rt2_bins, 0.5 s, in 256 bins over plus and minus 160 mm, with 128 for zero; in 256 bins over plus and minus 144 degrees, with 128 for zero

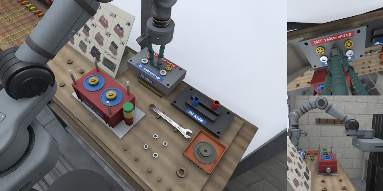R 655 -29 977, 0 0 -100, 49 -87 1, 29. Base. Camera 155 -365 1560, 46 37 -81, 65 -76 2

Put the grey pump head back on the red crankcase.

0 122 130 191 128 128 128 254 128 128 128
